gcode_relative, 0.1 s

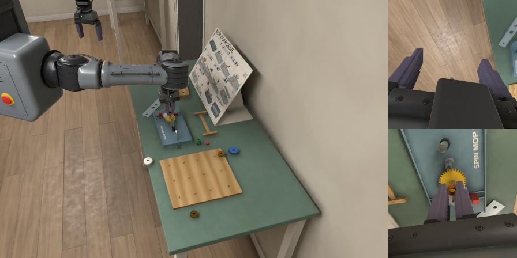R 419 -425 92, 0 -1 -100, -56 83 0, 15. L 529 20 371, 0 0 -100, 0 -100 0, 94. Base. Camera -751 -927 1067, 72 23 -65, 31 -95 0

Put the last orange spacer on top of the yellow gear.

T1 G91 G1 X0.1 Y0.1 Z-0.7 A0.0 B0.0 C0.0 S0.5
